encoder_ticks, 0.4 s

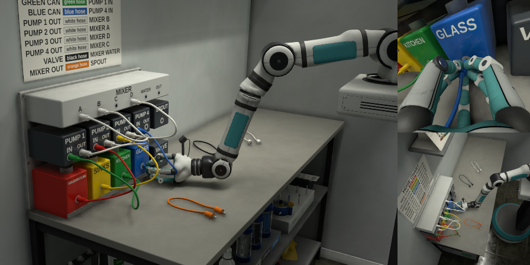R joints -26 91 71 5 -67 164, 752 317 49, 93 36 -10, 1 -27 -96, 10, tips 0 -13 146, 13 -5 145, 7 11 146, -7 11 146, -13 -6 145. Torso joints 878. Base. Camera -102 1576 641, 45 -85 -29, -88 -48 3
1752,3088,2857,2106,1283,3910,10,0,-13,146,13,-5,145,7,11,146,-7,11,146,-13,-6,145,878,0,0,2048

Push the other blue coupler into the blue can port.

1759,3098,2829,2100,1302,3909,22,0,12,127,-18,6,118,-12,-18,117,13,-19,117,18,6,118,878,0,0,2048
